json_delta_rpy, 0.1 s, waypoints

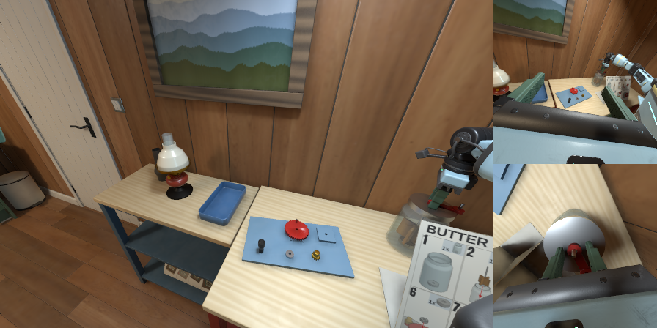R 394 -715 1051, 1 0 -100, 52 -85 0, 41. L 367 201 1364, 45 -88 -14, -89 -46 2, 110. Base. Camera 126 -24 1448, 83 -23 -51, -27 -96 0

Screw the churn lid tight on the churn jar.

{"right": {"position": {"x": 0.1, "y": -0.2, "z": -0.5}, "rotation": {"roll": 0.0, "pitch": 0.0, "yaw": -0.2}, "grip": 0.00}, "left": {"position": {"x": -0.5, "y": 0.1, "z": 0.5}, "rotation": {"roll": -0.3, "pitch": -0.8, "yaw": 0.1}}, "base": {"forward": 0.3, "left": 0.0, "turn_left": 0.0}}
